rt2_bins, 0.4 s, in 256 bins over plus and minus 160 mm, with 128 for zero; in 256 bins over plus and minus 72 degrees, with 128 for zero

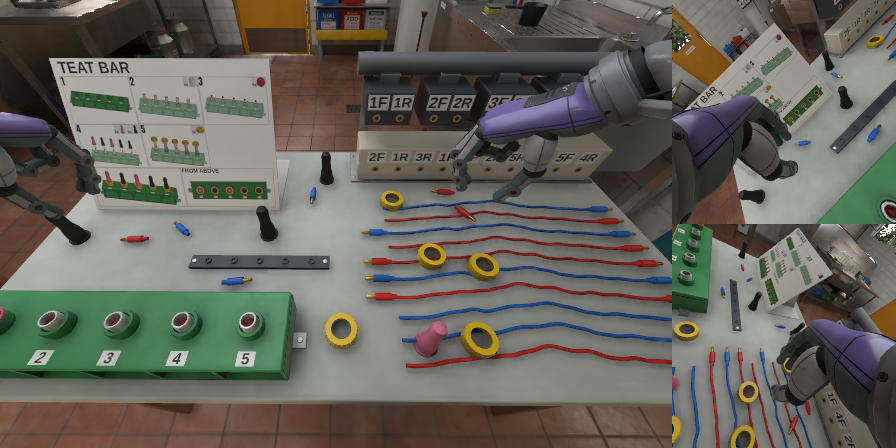R 451 -201 1003, 0 0 -100, 59 80 0, 32, tips 15 24 124, 24 71 125, 7 71 125, -10 40 66. L 427 345 1008, -1 0 -100, -96 27 1, 31, tips 15 -23 125, 24 -70 125, 6 -70 125, -10 -40 66. Base. Head 0 50. Camera 181 0 1244, 64 0 -77, 0 -100 0

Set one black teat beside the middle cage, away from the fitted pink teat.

0 128 128 128 128 128 128 170 128 128 128 128 128 128 128 128 128 128 128 128 179 70 117 128 128 128 171 128 128 128 128 128 128 128 128 128 128 128 128 128 128 128 128 128
